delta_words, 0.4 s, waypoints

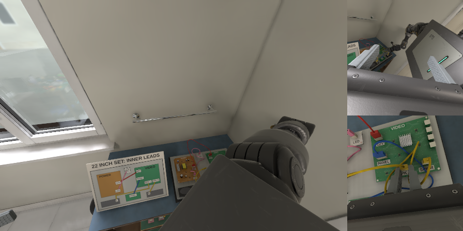R 373 771 414, -11 79 61, 98 -1 18, 16. L -275 251 2, 86 7 51, 49 -38 -78, 110. Base. Head -46 38. Camera 856, 0 61 79, 100 0 0

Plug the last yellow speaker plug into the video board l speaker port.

R right 8 down 10 near 8 tipaway 0 close 16 L right 0 B500500500
